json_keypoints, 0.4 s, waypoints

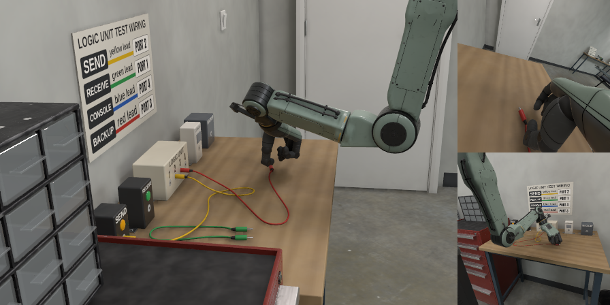R 506 -53 886, 16 -4 -99, -22 -98 0, 13, tips 22 34 129, 24 79 131, 7 52 90, -13 49 80. Base. Camera -229 1215 1438, 55 -77 -33, -82 -57 -4
{"arm": {"points": [486.6, -48.7, 1004.8, 509.6, -37.0, 886.5, 502.3, -68.8, 886.5], "thumb": [22.0, 33.9, 128.8], "index": [23.6, 79.1, 130.7], "middle": [7.5, 52.1, 89.6], "ring": [-13.3, 48.6, 79.8]}, "base": [0.0, 0.0, 0.000]}

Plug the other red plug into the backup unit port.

{"arm": {"points": [489.4, -48.4, 1003.5, 512.6, -37.5, 885.2, 504.6, -69.1, 885.1], "thumb": [22.1, 34.0, 128.8], "index": [22.6, 78.1, 130.7], "middle": [7.4, 52.3, 89.0], "ring": [-13.2, 48.6, 79.9]}}
